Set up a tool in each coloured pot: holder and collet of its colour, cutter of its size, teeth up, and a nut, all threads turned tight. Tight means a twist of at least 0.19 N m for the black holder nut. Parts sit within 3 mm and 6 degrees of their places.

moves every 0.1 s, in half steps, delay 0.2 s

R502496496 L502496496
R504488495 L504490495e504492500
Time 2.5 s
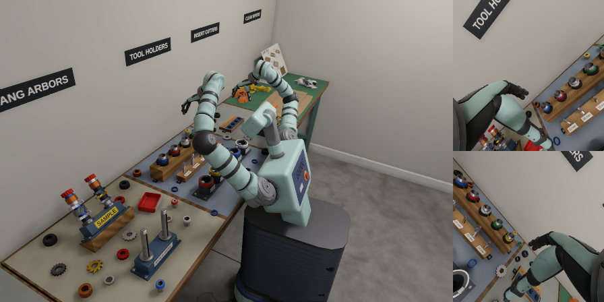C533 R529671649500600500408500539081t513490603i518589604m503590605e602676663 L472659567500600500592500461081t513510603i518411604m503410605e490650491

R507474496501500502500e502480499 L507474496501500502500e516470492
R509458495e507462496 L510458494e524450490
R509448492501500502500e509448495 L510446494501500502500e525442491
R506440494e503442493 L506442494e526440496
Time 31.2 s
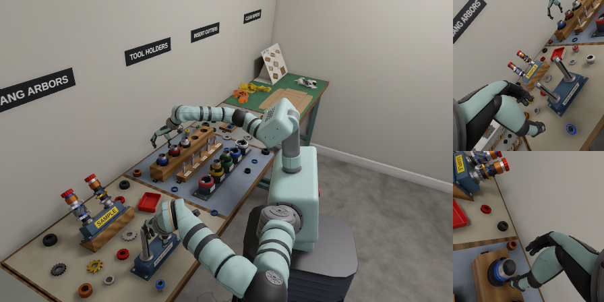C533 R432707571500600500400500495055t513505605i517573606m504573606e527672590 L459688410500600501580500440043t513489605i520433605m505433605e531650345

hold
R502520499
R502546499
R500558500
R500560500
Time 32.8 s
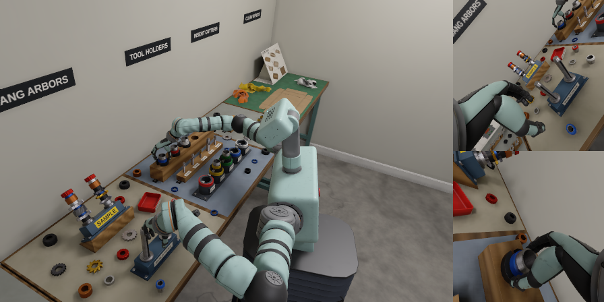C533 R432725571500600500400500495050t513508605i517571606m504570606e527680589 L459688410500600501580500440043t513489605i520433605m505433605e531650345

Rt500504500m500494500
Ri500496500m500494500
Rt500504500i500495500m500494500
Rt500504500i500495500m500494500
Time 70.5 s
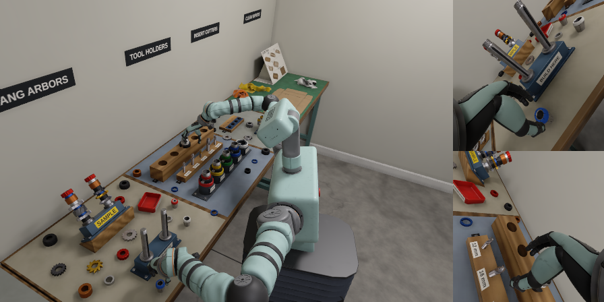C533 R466709591500600499400500503055t513505605i518574606m503573605e562657602 L459733409500600500580500440044t513489605i520433605m505433605e522656346

R465516580503524501500
R474530561503522501500
R486546534503514501500
R496556512501506502500
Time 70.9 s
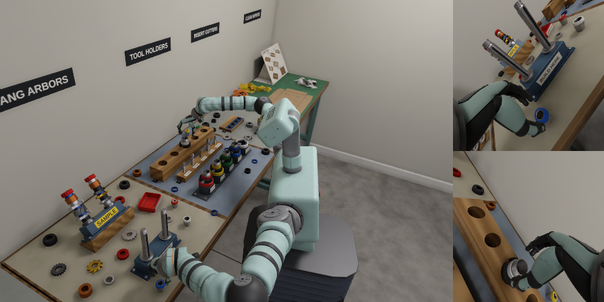C533 R456711613500600499403501525055t513505605i518574606m503573605e551662601 L459733409500600500580500440044t513489605i520433605m505433605e522656346

R501550502501502502500
R502538499
R502520496
hold
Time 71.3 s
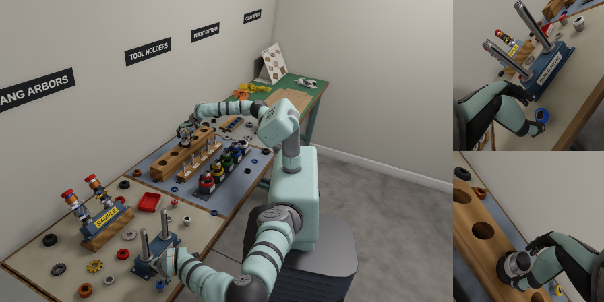C533 R455722616500600500404500529055t513505605i518574606m503573605e550665601 L459733409500600500580500440044t513489605i520433605m505433605e522656346

R502498499
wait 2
Rt500503500i500499500m500497500
R501496497t500505500i500497500m500495500
hold
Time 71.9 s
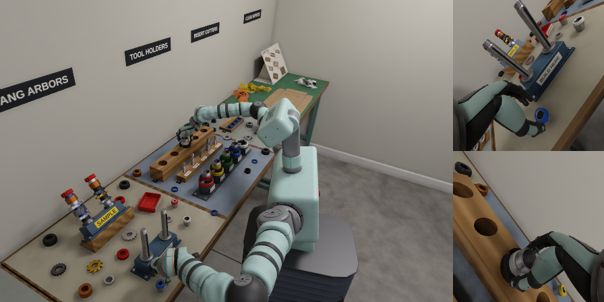C533 R455725616500600500404500529055t513506605i518573606m503572605e549666601 L459733409500600500580500440044t513489605i520433605m505433605e522656346

Rt500505500i500497500m500495500
Rt500504500i500496500m500495500
Rt500504500m500495500
Rt500504500i500496500m500495500
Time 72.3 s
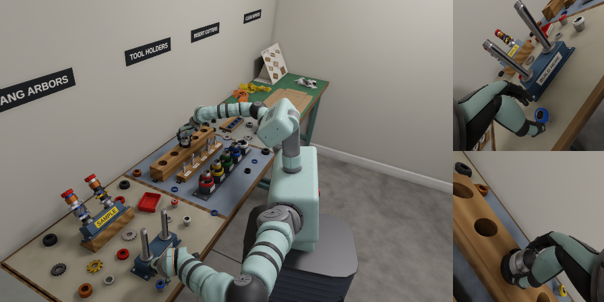C533 R454725616500600500404500529044t513511605i518570606m503566605e549666601 L459733409500600500580500440044t513489605i520433605m505433605e522656346

Rt500504500i500495500m500495500
Rt500504500i500494500m500495500
Rt500499500i500494500m500499500
Ri500493500
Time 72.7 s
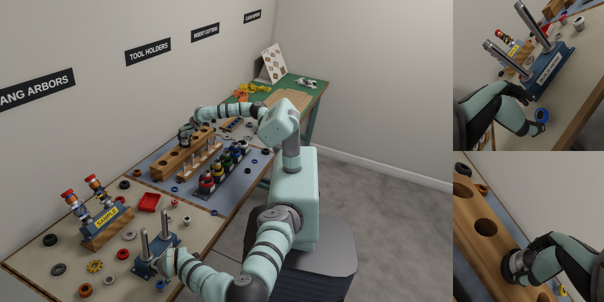C533 R455725616500600500404500529036t513514605i518564606m503562606e549666601 L459733409500600500580500440044t513489605i520433605m505433605e522656346

Rt500509499i500494499m500496499
Rt502522495i499488497m500492498
Rt503531490i499482494m501489496
Rt502523494i499486496m501492497
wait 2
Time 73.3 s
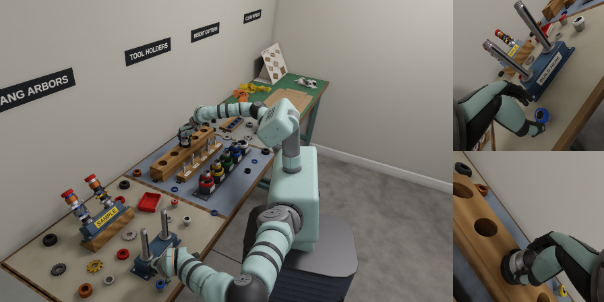C533 R455725616500600500404500529034t513515605i518562605m503561605e549666601 L459733409500600500580500440044t513489605i520433605m505433605e522656346

Rt501522494
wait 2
Rt500515497i499491498m500495499
Rt500503500i500498500m500499500
Rt500499500i500501500m500501500
Rt500499500i500501500m500501500
Rt500499500i500502500m500502500
Rt500498500i500502500m500503500
Rt500494500i500507500m500508500
Rt500492500i500507500m500509500
Rt499495500
hold
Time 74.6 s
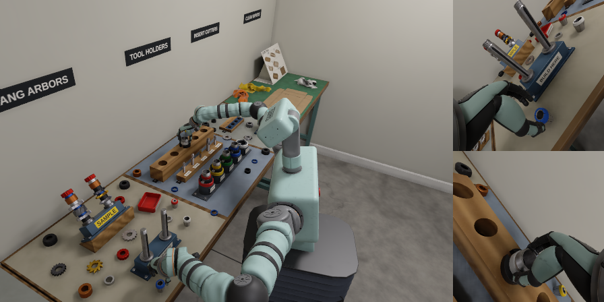C533 R455725616500600500404500529044t513511605i518568606m503567606e549666601 L459733409500600500580500440044t513489605i520433605m505433605e522656346

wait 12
Rt500504500i499497500m501496500
R502498499t500505500i499496500m501495500
Rm500495500
Rt500504500i500496500m500495500
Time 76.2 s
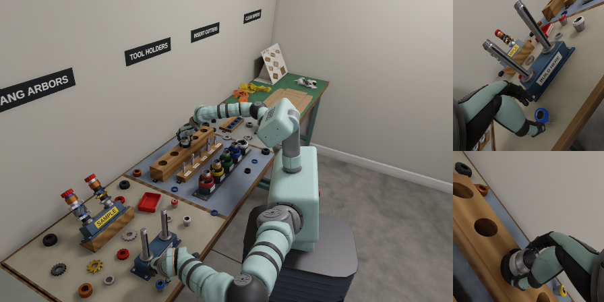C533 R455725616500600500404500529049t513508605i518570606m503570606e549666601 L459733409500600500580500440044t513489605i520433605m505433605e522656346

Rt500504500i500495500m500494500
Rt500504500i500495500m500494500
Rt500504500i500494500m500494500
Rt500499500i500494500m500494500
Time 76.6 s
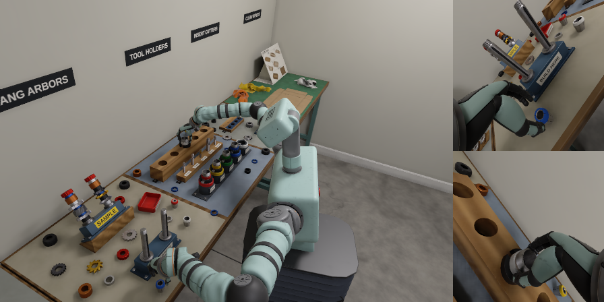C533 R454725616500600500404500529039t513513605i517565606m504563606e549667601 L459733409500600500580500440044t513489605i520433605m505433605e522656346

Rt500507499i500494499m500497499
Rt501520496i500488497m500494498
Rt503531490i500482494m500491496
Rt503531490i499481494m500490496
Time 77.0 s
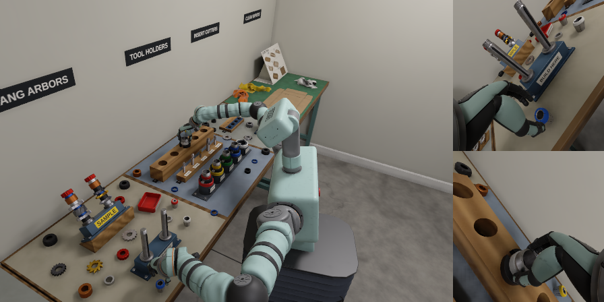C533 R454725616500600500404500529034t513514605i518561606m503560606e549667601 L459733409500600500580500440044t513489605i520433605m505433605e522656346

Rt502532490i499479494m501488496
Rt502530490
Rt501527492i499481495m501490497
Rt501528491
Rt502531489i499479493m501489496
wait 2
R503488498
R503480498
